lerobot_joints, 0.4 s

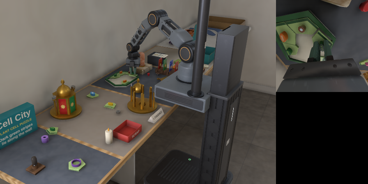R joints 14 57 84 0 39 51, 564 -128 853, 0 0 -100, -91 -42 0, 15. Torso joints 577. Base. Camera -621 1492 1693, 52 -73 -45, -82 -58 0
{"j1.pos": 14.3, "j2.pos": 57.0, "j3.pos": 84.3, "j4.pos": 0.2, "j5.pos": 38.9, "j6.pos": 50.6, "grip.pos": 16, "t1.pos": 576.8, "forward.pos": 0.0, "left.pos": 0.0, "turn_left.pos": 0.0}

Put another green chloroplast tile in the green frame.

{"j1.pos": 13.9, "j2.pos": 57.8, "j3.pos": 84.0, "j4.pos": 0.2, "j5.pos": 38.4, "j6.pos": 51.0, "grip.pos": 0, "t1.pos": 576.8, "forward.pos": 0.0, "left.pos": 0.0, "turn_left.pos": 0.0}
